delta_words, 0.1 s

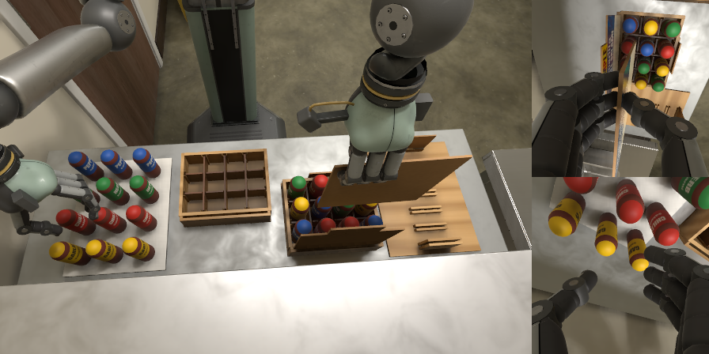R -355 556 154, 19 96 -21, 75 -1 66, 48, tips 0 -33 145, 23 32 146, 0 32 146, -23 32 146. L 141 406 189, 5 98 -17, -6 17 98, 0, tips 0 9 144, 23 -7 146, 0 -6 146, -23 -6 146. Base. Camera 769, 1 92 39, 100 -1 0

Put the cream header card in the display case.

R right 0 open 1t500500500i500500501m500500501r500500501 L left 55 down 3 away 2 tipaway 0t500476486i500512494m500514493r500514493 B500500500
